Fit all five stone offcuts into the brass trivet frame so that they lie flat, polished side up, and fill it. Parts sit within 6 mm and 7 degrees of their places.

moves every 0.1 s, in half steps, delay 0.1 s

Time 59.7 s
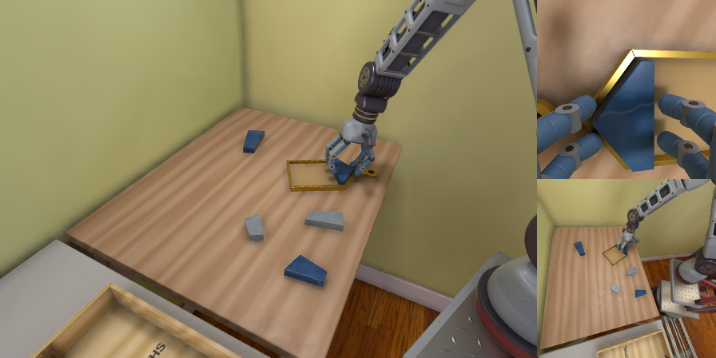C537 R556628439482598499402482490057t519464646i518537647m482537647r482469646e589493384

Ri500499500m500499500r500493502
R500496500t499500500r500492502
R500482500i500499500r500491502
R491462491t500501500r500492501
R473444478501498498500r500500499
R450450457500498496500r500503499
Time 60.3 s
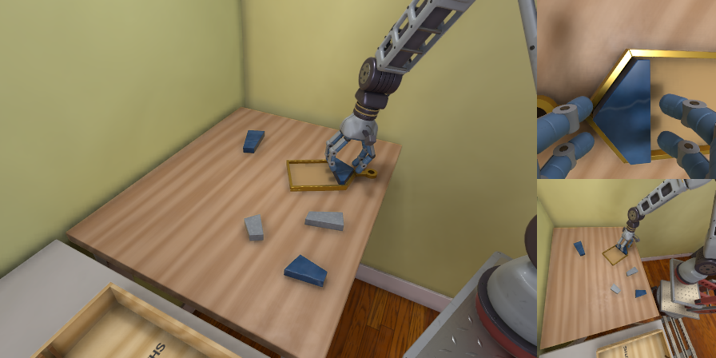C537 R556624438482598499402482490057t518464647i518536647m482536647r482461648e589491382

R428476439501496494500
R416498427501496494500
R412506422499496493500r500501500
R412504422499496493500
R412504422501496494500
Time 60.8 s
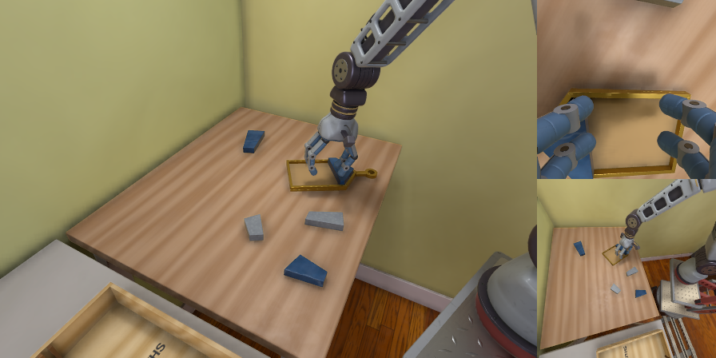C537 R536618421488599499402488486056t519464647i518536647m482536647r482463647e579487369

R412504422501496494500
R412506425501496494500
R412506425501494494500
R413506423499494493500
R413506423499496493500
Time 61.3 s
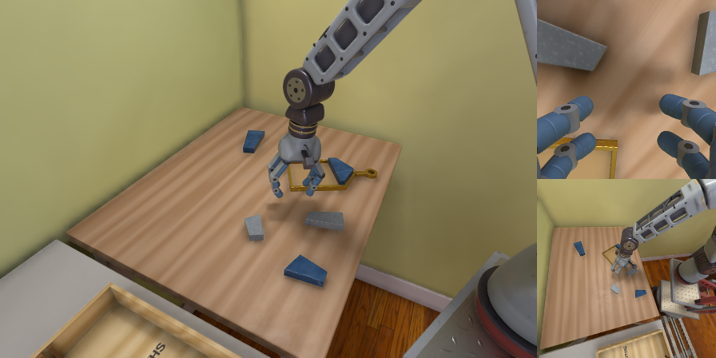C537 R514620401495600500402495482056t519464647i518536647m482536647r482464647e566489360

R416506427501496494500
R429504437500496496500
R447504453499498497500
R467502472
R487500487500500500500
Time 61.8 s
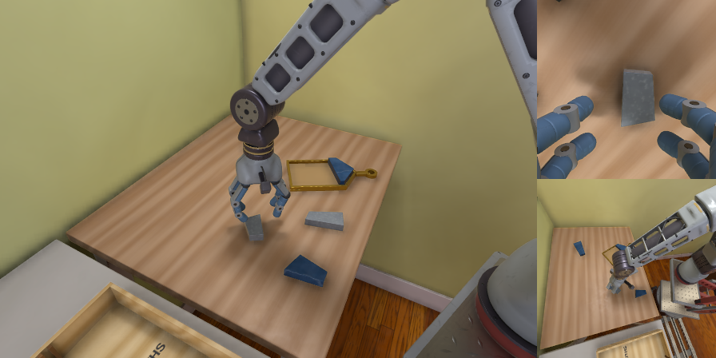C537 R496621385500600500402500479056t519464647i518536647m482536647r482464647e555493354

R496500498
hold
hold
hold
R500506500t500503500i500497500m500497500r500504500
R500514500t500505499i500493499m500493499r500507499
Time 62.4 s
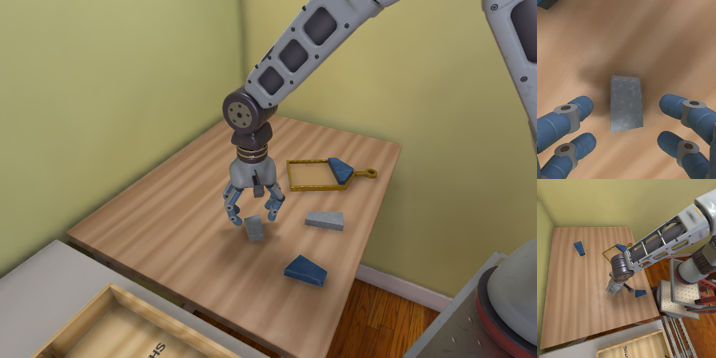C537 R495621385500600500402500479055t519465647i518536647m482535647r482464647e555493354

R500526500t500501500i500499500m500499500r500501500
R500532500t499500500i500499500m500499500r500501500
R500532500t500499500m500501500r500499500
R502528501
R499522502
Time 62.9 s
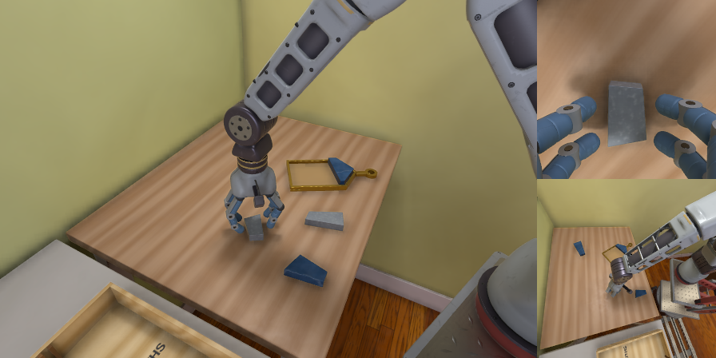C537 R495628385500600500402500479050t518467646i518533646m482533646r482467646e551496356

R499514502
R500506500
hold
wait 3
Rt500503500i500497500m500497500r500503500
Rt500507500i500493500m500493500r500507500
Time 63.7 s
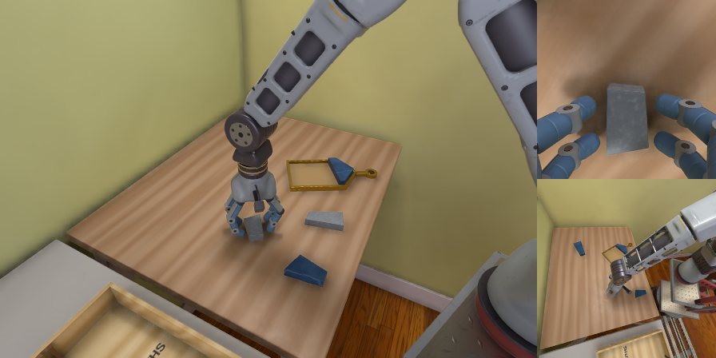C537 R495630385500600500402500479049t519467646i518532646m482532646r482468646e550497356

Rt500509500i500490500m500490500r500510500
Rt500510500i500489500m500489500r500511500
Rt500510500i500490500m500493500
Rt500505498i500491497m500489497r500511497
R500502500t500515493i500476489m500473489r500527489
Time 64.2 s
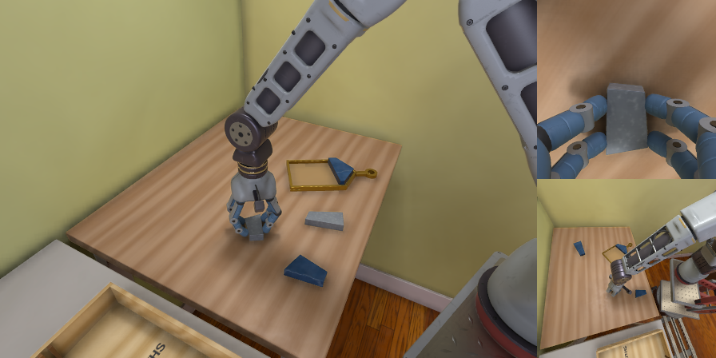C537 R495630385500600500402500479030t519478647i518523647m482526647r482475647e551497356

Rt500525487i500462479m500460479r500540479
R500494500t500526488m500460479r500540479
R500480500t500525488
R504458506500506500500
R511438519500516500500
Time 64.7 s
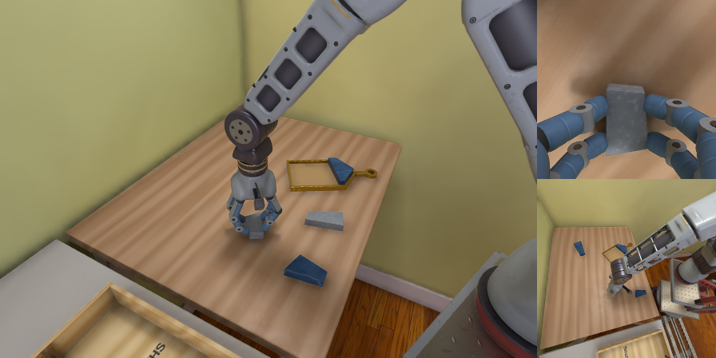C537 R495627385500600500402500481027t519479645i518521646m482524646r482476646e552495355

R522438540500534500500
R534462562500552500500
R542486572498564499500
R545496576498566499500
R546498577500566500500
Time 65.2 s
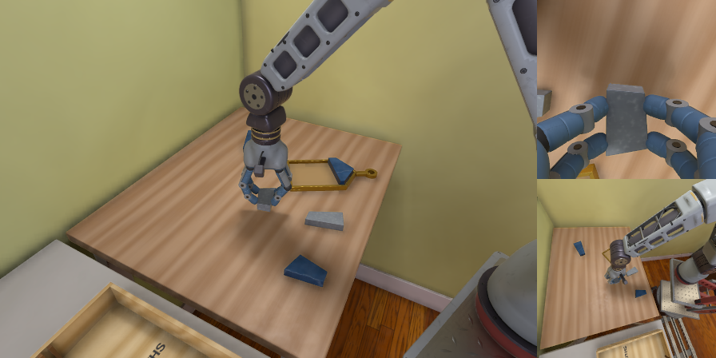C537 R504618400500600499403500525027t519479645i518521646m482524646r482476646e561492360

R546500577501568498500
R546500577501568498500
R544500578501566498500
R544498578502566501500
R545500576500568500500
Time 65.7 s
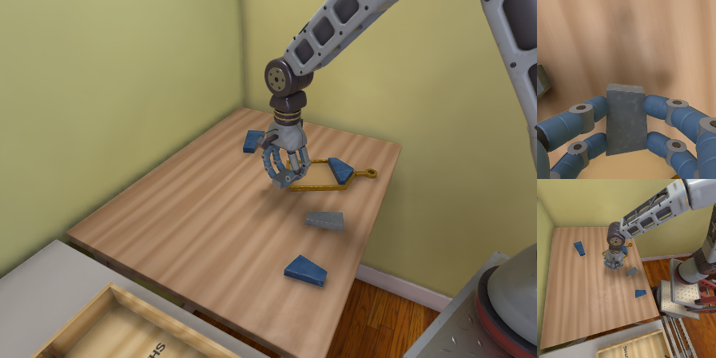C537 R515618420500600499434500575027t519479645i518521646m482524646r482476646e566493370

R546500577500568500500
R546502577501566498500
R544504573503564499500
R539510569500560500500
R534510557500550500500
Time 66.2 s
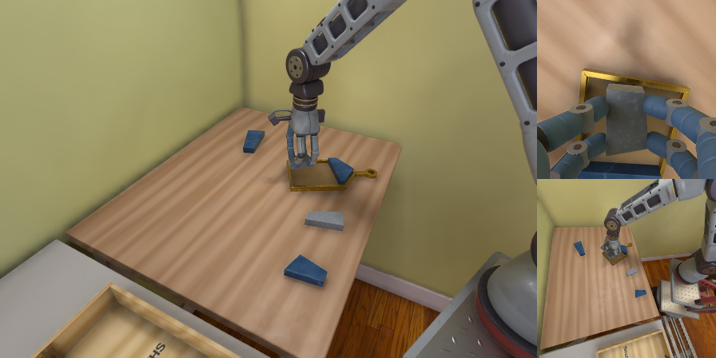C537 R527619439500600499487501599027t519479645i518521646m482524646r482476646e570497380

R524508541500536500500
R513504522503520499500
hold
hold
R499498497500500500500
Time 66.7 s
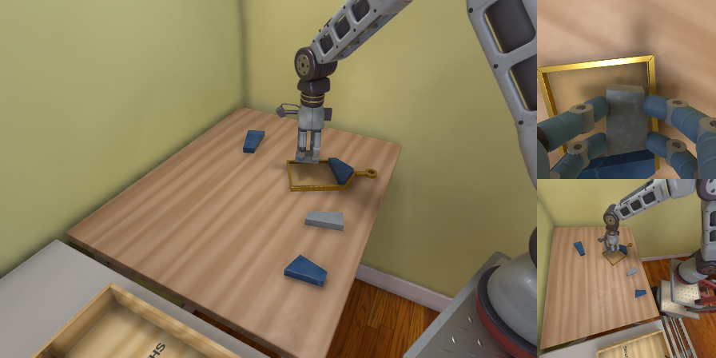C537 R530620445500600500504500600027t519479645i518521646m482524646r482476646e572499384

hold
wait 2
R506500501
R514502503
R526502506
R532502507
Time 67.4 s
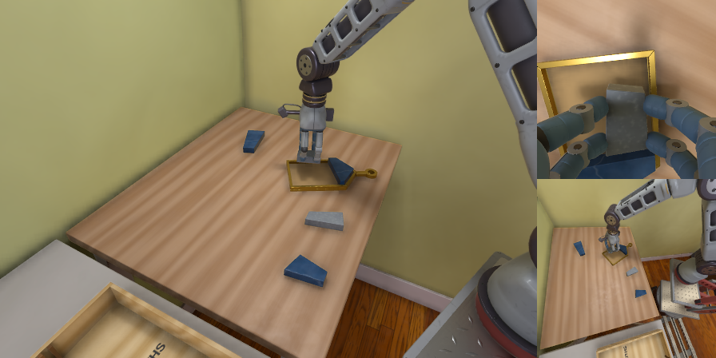C537 R533621445500600500504500600027t519479645i518521646m482524646r482476646e573499384

R536502509
R534506508
R528514507
R518524504
R509530504
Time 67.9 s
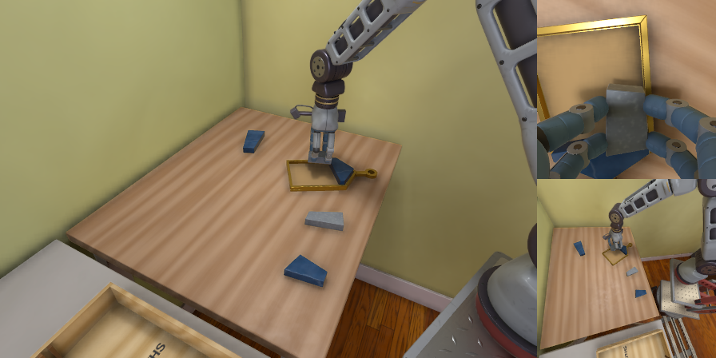C537 R540624447500600500504500600027t519479645i518521646m482524646r482476646e576499386

R504528504
R503522504
R502514501
hold
hold
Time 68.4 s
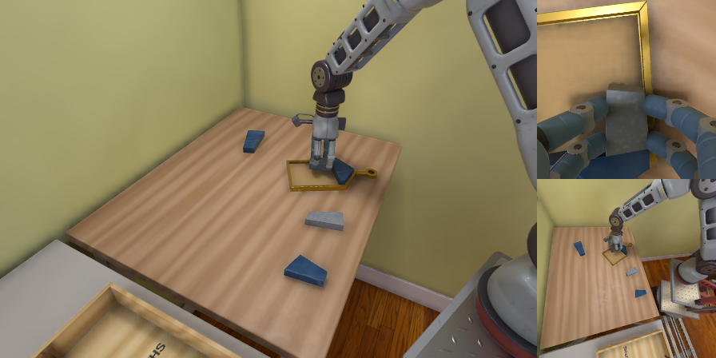C537 R541629448500600500504500600027t519479645i518521646m482524646r482476646e575501389

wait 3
R500500500t500512495i500480492m500478492r500522492
Rt500501500i500499500m500499500r500501500
Rt500499500i500501500m500501500r500499500
hold
hold
Rt500500499i500501500m500501500r500500499
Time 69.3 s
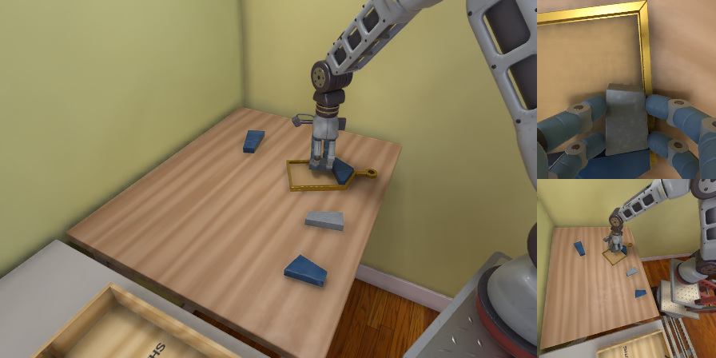C537 R541629448500600500504500600032t519476646i518524646m482527647r482473646e575501388

Rt500496500i500505500m500504500r500496500
Rt500490500i500511500m500509500r500492500
Rt500491501i500509500m500509500
Rt500495501i500505500m500505500r500496500
Rm500501500r500499500
Rm500499500
R500492500
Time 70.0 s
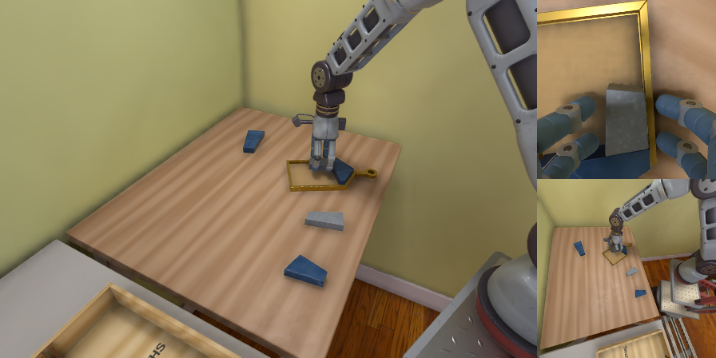C537 R541629448500600500504500600051t519467647i518533646m482535647r482466646e575501388

R500480500m500499500
R499460488
R496444467
R496450436500502500500
R495476408500506500500
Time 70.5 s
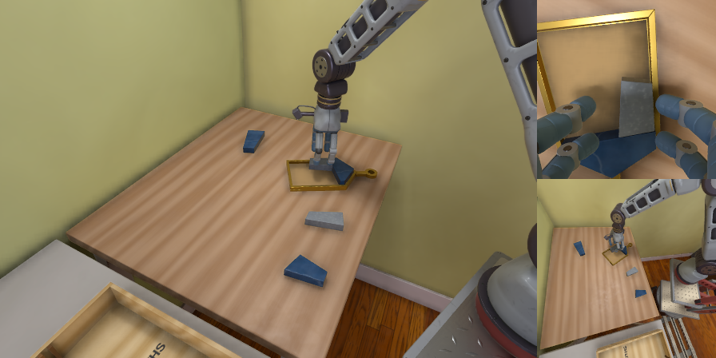C537 R541619441500600500505500600051t519467647i518533646m482534647r482466646e577494381

R494498392498506499500
R492506386498506499500
R495506386500506500500
R495506386500506500500
R494506387497506501500
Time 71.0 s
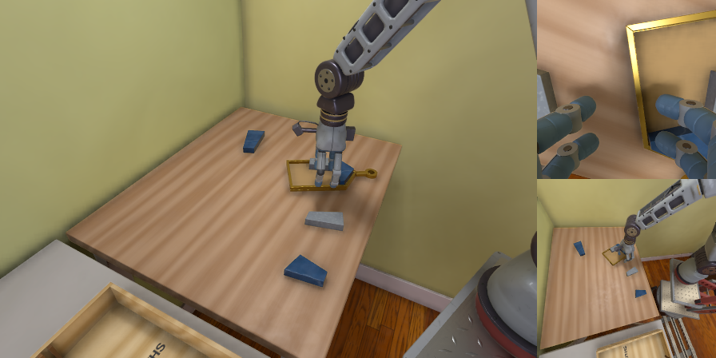C537 R539620412500600501510499599051t519467647i518533646m482534647r482466646e578485365

R493506394497506501500
R496504411500506500500
R496504433500504500500
R498502459
hold
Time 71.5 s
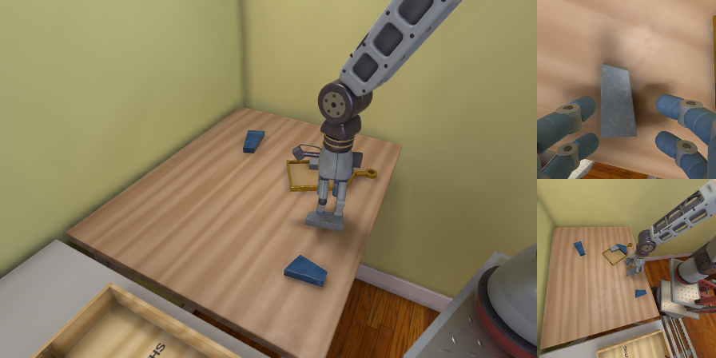C537 R538621393500600501514499599051t519467647i518533646m482534647r482466646e578482356

R499500497
hold
hold
hold
R500506500
R500514500
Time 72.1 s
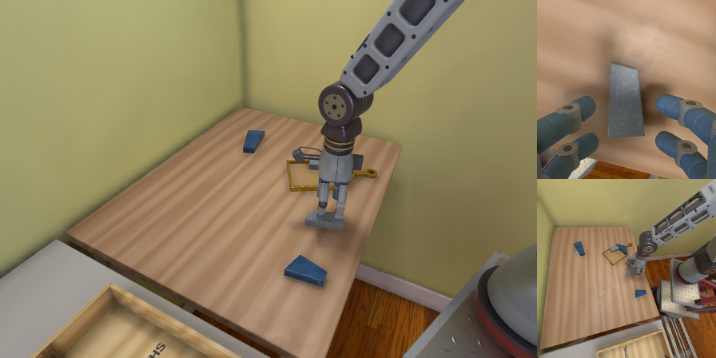C537 R538621392500600500514500599051t519467647i518533646m482534647r482466646e578482355

R498526499
R498532499
R498534499500498500500
R498528499
R498522499
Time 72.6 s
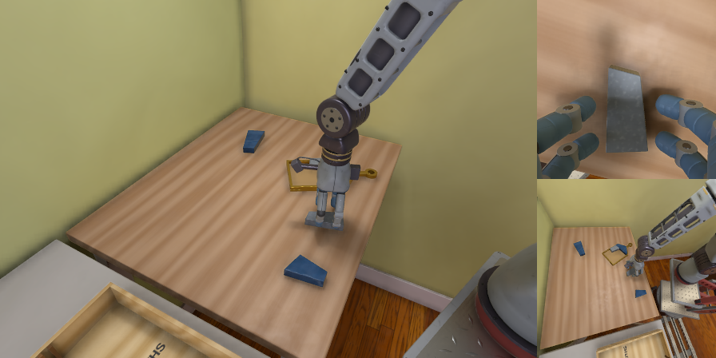C537 R537628391500600500514500599051t519467647i518533646m482534647r482466646e574484358

R500514500
hold
R500502500
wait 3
Rt500503500i500497500m500497500r500503500
Rt500507500i500494500m500493500r500507500
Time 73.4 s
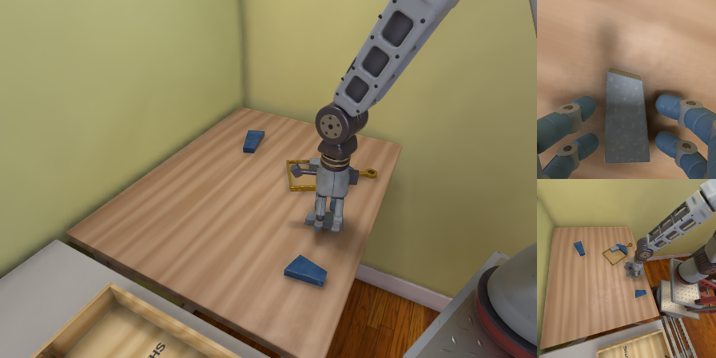C537 R537630391500600500514500599049t519467647i518533646m482533647r482467646e572486360

Rt500510500i500490500m500490500r500510500
Rt500511500i500489500m500489500r500511500
Rt500504500m500492500
Rt500505497i500492497m500488496r500511496
Rt500516493i500477490m500472489r500527489
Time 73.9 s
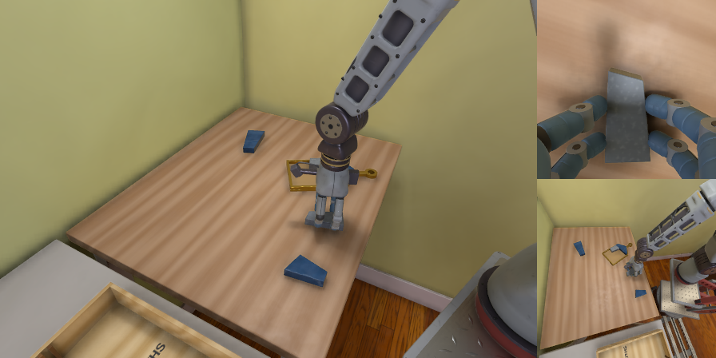C537 R537630391500600500514500599030t519477647i518523646m482526647r482474647e572486360

Rt500527487i500464481m500460479r500540479
R500494500r500540479
R500482500
R500462504500498500500t500524489m500461480
R497440514500494500500
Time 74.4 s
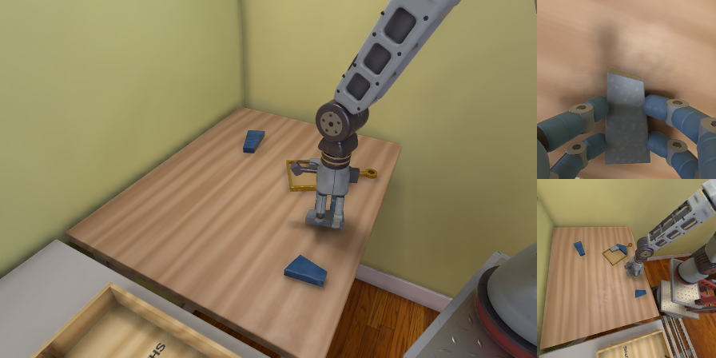C537 R537627392500600500513500599026t519479645i518521645m482525646r482475646e574484358

R493440537500488500500
R488460568500478500500
R487486588498474499500
R486502589500472500500
R488508572500476500500
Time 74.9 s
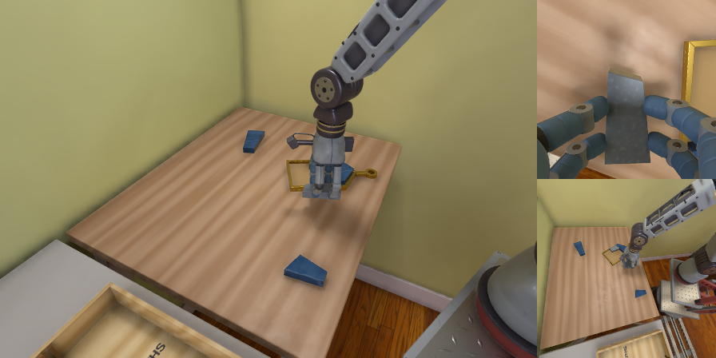C537 R535619408500600499495501600027t519479645i518521645m482525646r482475646e577485363

R491508549500484500500
R495504527500492500500
hold
R501500503
hold
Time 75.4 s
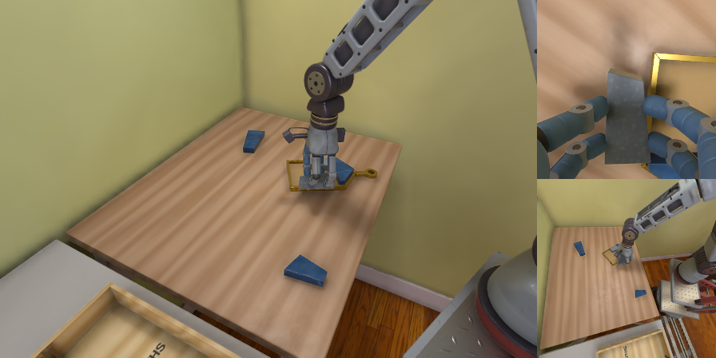C537 R533620415500600499487501599027t519479645i518521645m482525646r482475646e575488367

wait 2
R504500506
R506500514
R510502525
R513502531
R516502535
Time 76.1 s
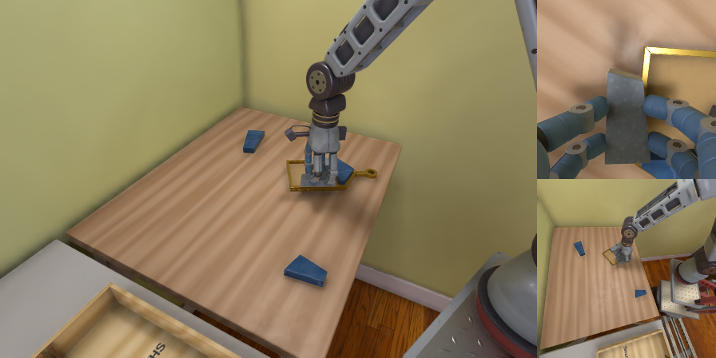C537 R535620419500600499487501599027t519479645i518521645m482525646r482475646e575488369

R516502535
R516504535
R514506534503498499500
R512514524
R509524513500500500500
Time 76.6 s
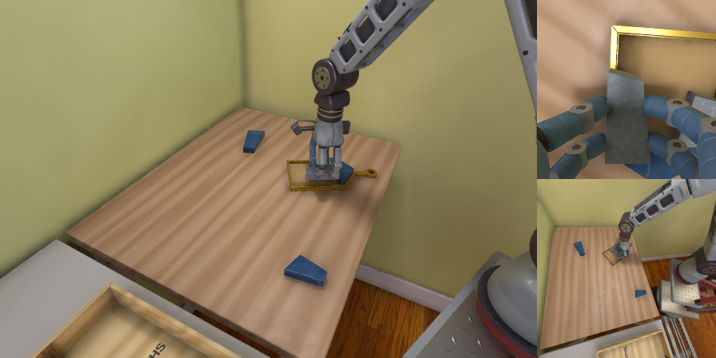C537 R539622428500600500486500599027t519479645i518521645m482525646r482475646e576491375

R508530506
R504528500
R502522496
R501514498
R501506498
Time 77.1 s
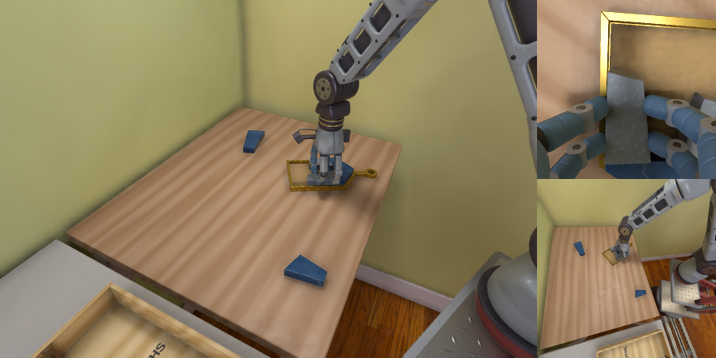C537 R540629428500600500487500599027t519479645i518521645m482525646r482475646e575494379

hold
hold
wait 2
Rt500492500i500510500m500506500r500495500
Rt500487500i500509500m500511500r500490500
Rt500484500r500490500
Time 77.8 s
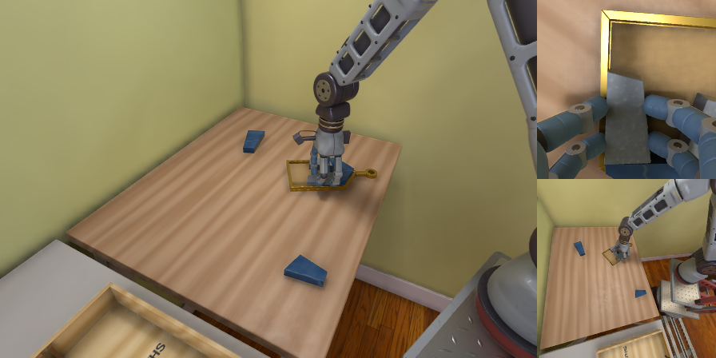C537 R540629428500600500487500599037t519473645i518526645m482529646r482472646e575494378

Rt500494501i500507500m500511500r500489500
Rt500503501i500501501m500503500r500497500
Rt500506501i500498501m500498500r500501500
Rr500504500
Rr500503501
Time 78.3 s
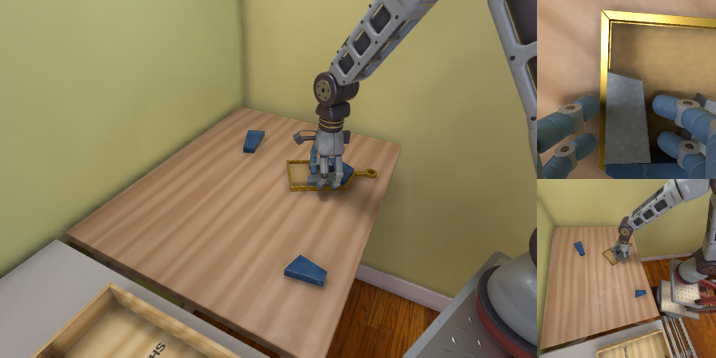C537 R540629428500600500487500599042t519470646i518529646m482534646r482466646e575494378

Rm500498500
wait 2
R500480500t500495501i500506501m500501501r500498500
R498460495500498500500t500491500i500510500m500505500r500495499
R491446469500490500500t500489500i500512500m500508500r500492500
R484452438500480500500t500489500i500512500m500511500r500490500
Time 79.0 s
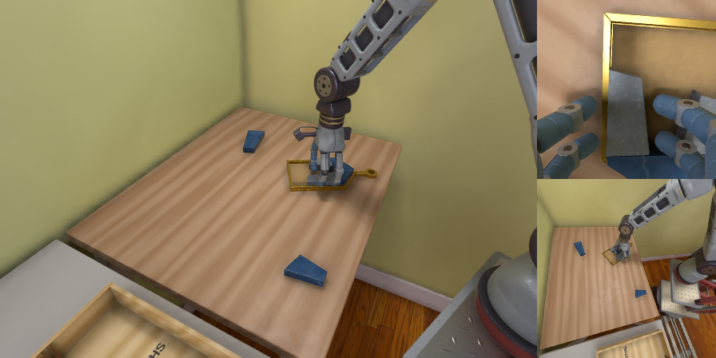C537 R540625428500600500486500599051t519466647i518533647m482535647r482465647e576492376

R477468412500472500500t500489500i500512500m500511500r500489500
R475490398500468500500t500489500i500512500m500512500r500488500
R473502393500468500500t500489500i500512500m500511500r500488500
R474504391500468500500t500489500i500511500m500511500r500488500
R472504392498466499500t500489500i500511500m500511500r500489500
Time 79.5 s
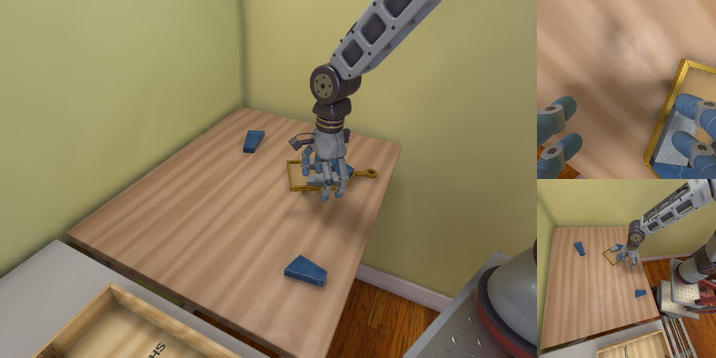C537 R534619404500600501461499592091t519446647i518553647m482553647r482447647e577484359

R473504393498466499500t500489500i500511500m500511500r500489500
R473504393497466501500t500491500i500509500m500509500r500492500
R473504393499466502500
R471502394499466502500t500499500
R473502393498468499500r500499500
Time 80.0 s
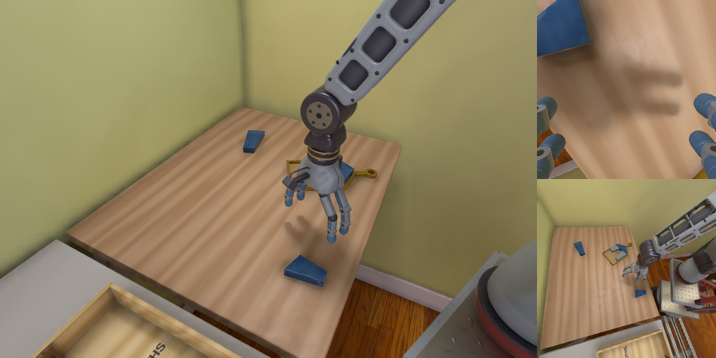C537 R527620376500600501435499576119t519432647i518567647m482567647r482434647e574481346

R473504397498470499500
R476504405497470501500
R481502426499476502500
R488500447500484500500
R494500472498492499500
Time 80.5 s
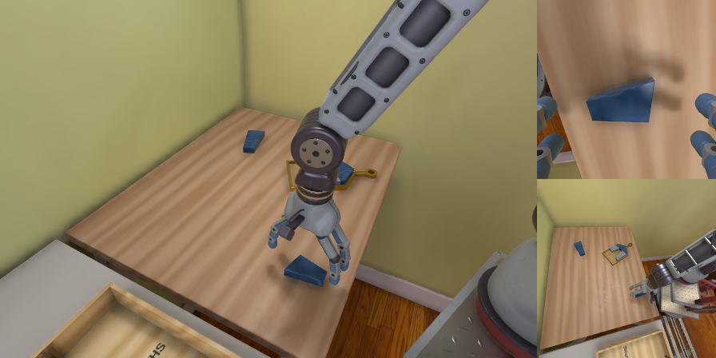C537 R521620353500600501418499558119t519433647i518567647m482567647r482433647e572480336

hold
hold
hold
hold
R500506500
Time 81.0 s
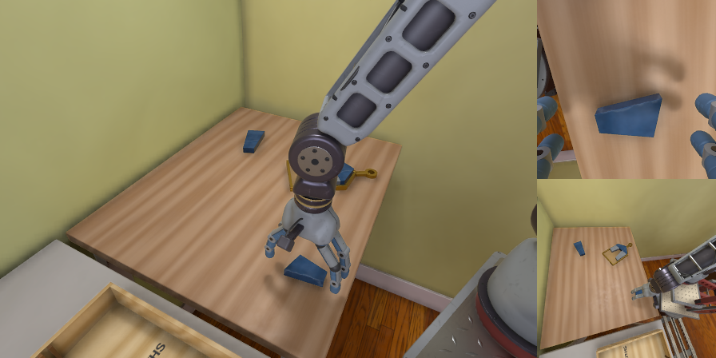C537 R520620350500600500417500556119t519433647i518567647m482567647r482433647e572480336

R500514500
R500526500
R500534500
R500536500
R500530500
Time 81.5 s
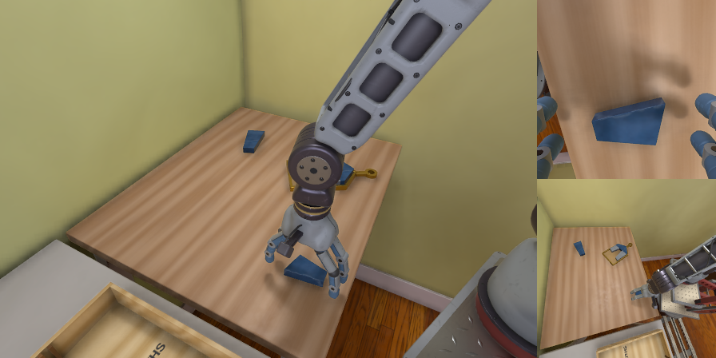C537 R520626350500600500417501556119t519433647i518567647m482567647r482433647e566483338

R500522500
R499514502
hold
hold
hold
